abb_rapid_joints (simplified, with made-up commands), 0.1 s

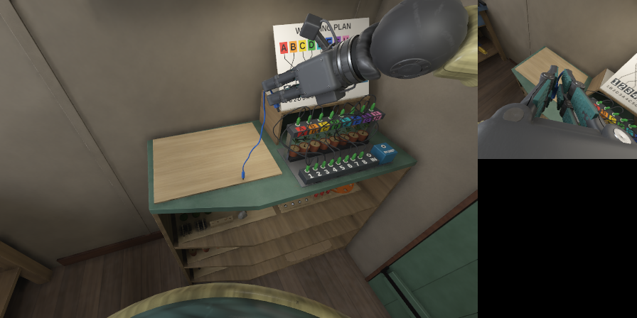R joints 126 51 86 136 88 45 45, 553 22 1302, 48 66 -57, 80 -59 -1, 10. Torso joints 657. Base. Camera 130 15 1509, 70 14 -70, 20 -98 0
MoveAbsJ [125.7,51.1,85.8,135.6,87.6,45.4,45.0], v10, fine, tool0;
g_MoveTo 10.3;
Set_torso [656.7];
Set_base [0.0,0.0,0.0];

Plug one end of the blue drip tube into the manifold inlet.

MoveAbsJ [125.7,51.1,85.8,135.6,87.5,45.4,45.0], v10, fine, tool0;
g_MoveTo 0.0;
